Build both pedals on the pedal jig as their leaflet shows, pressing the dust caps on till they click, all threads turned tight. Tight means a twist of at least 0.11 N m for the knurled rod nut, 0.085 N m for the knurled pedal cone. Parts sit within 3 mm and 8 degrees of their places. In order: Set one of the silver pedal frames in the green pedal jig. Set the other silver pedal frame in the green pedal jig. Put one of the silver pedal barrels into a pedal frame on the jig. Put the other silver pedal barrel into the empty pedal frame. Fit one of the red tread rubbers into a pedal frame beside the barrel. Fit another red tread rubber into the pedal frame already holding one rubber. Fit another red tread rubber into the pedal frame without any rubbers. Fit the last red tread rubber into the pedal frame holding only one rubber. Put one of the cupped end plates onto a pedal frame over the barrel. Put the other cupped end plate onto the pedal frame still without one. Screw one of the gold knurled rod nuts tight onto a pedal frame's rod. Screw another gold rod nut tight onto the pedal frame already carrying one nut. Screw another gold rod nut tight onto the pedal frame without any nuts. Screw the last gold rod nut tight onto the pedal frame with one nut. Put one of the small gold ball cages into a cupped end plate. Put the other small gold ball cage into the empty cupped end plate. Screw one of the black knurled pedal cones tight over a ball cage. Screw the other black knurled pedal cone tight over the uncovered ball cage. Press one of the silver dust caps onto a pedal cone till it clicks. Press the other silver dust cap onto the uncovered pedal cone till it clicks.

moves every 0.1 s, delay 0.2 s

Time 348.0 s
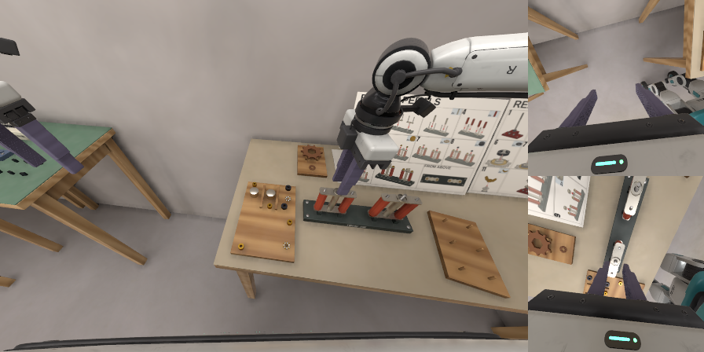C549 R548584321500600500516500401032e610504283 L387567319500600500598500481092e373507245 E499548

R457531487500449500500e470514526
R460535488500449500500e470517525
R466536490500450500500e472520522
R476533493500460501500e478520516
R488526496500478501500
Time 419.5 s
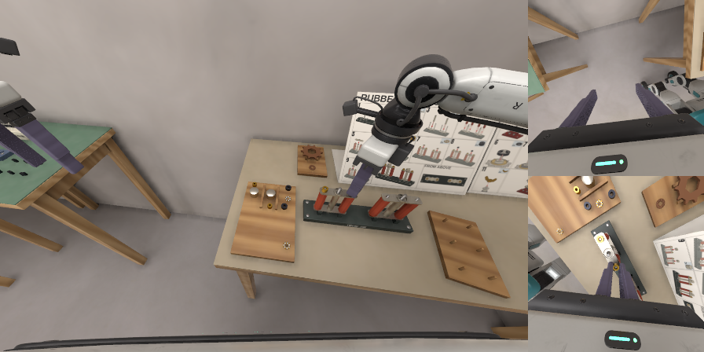C549 R561591321500600499574501568014e622523278 L387567319500600500598500481092e373507245 E499548

R500503500500552500500
R500503500500553500500
R500503500500554500500
R500503500500554500500e499496500
R500503500500553500500
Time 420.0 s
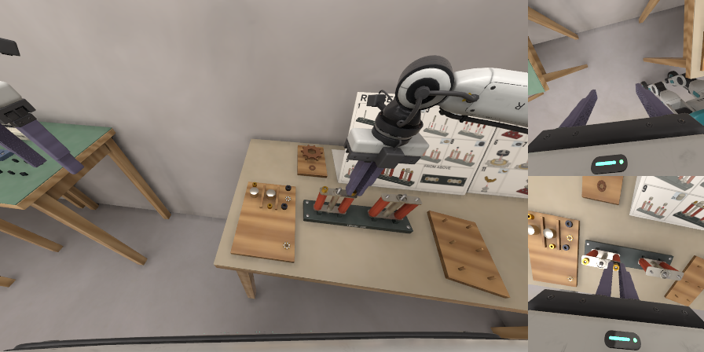C549 R561591321499600500598501481014e623523278 L387567319500600500598500481092e373507246 E499548

R500503500500553500500
R500503500500554500500
R500503500500554500500
R500503500500553500500e500498500
R500503500500553500500
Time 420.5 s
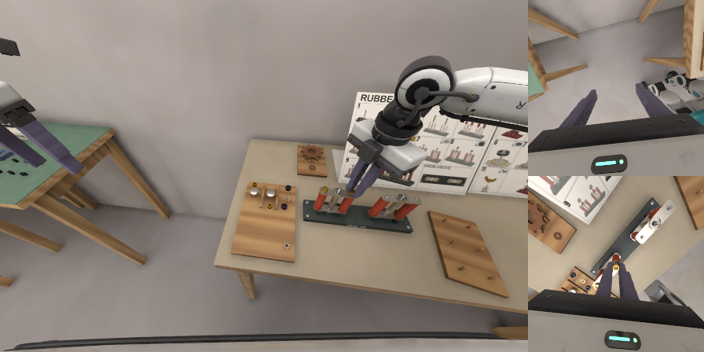C549 R561591321500600501523501403014e622521278 L387567319500600500598500481092e373507246 E499548

R500503500500554500500
R500503500500554500500e499497500
R500503500500554500500
R500503500500554500500
R500503500500553500500e499496500
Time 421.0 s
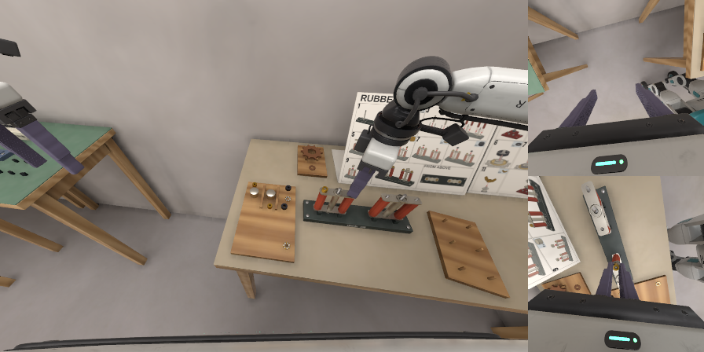C549 R561591321500600500428501430014e622520278 L387568319500600500598500481092e373507246 E499548

R500503500500553500500
R500503500500554500500
R500503500500554500500
R500503500500553500500e499496500
R500503500500553500500
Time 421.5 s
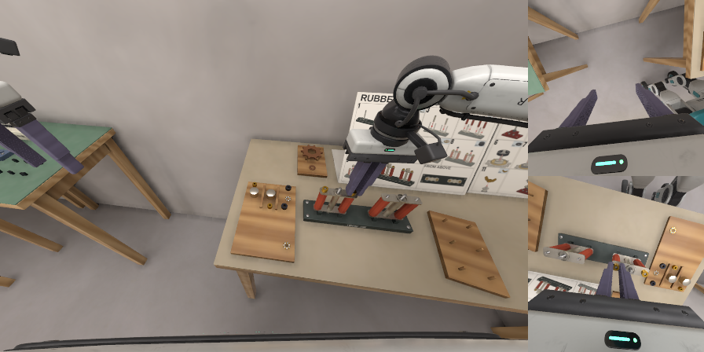C549 R561591321500600500401500516014e622518278 L387567319500600500598500481092e373507245 E499548

R500503500500554500500
R500503500500554500500
R500503500500554500500
R500503500500554500500e498494500
R500503500500550500500
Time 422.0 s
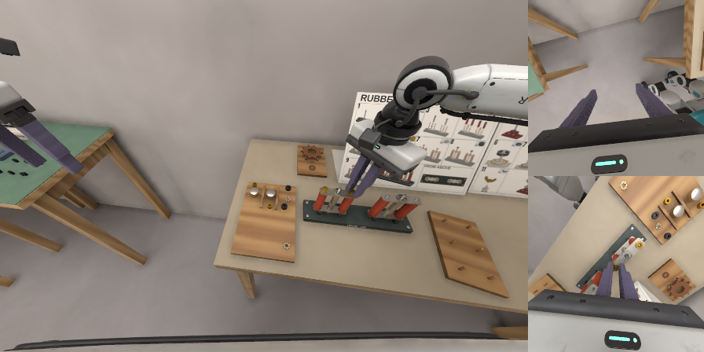C549 R561591321500600500463500593014e621517277 L387567319500600500598500481092e373507246 E499548

R500503500500543500500
R500503500500530500500
R500503500500514500500
hold
hold
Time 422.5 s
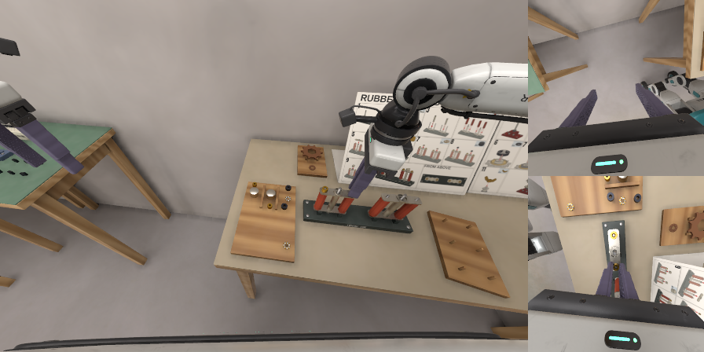C549 R561591321500600500538500593014e621515277 L387567319500600500598500481092e373507246 E499548

R500501500500500500510
R500500500500500500509
hold
R500500500500497500500
R500500500500484500500
R500499500500469500500
R500500500500457500500
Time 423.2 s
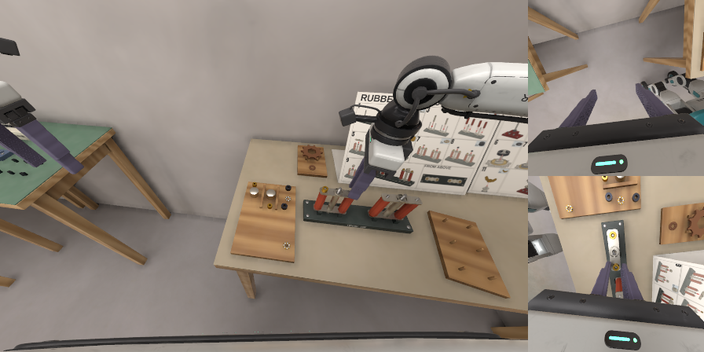C549 R561591321500600500536500593023e621515277 L387567319500600500598500481092e373507245 E499548

R500501500499450500500e500502501
R501500500499447500500
R500499500500447500500
R500500500500447500500
R500501500500447500500e500500500
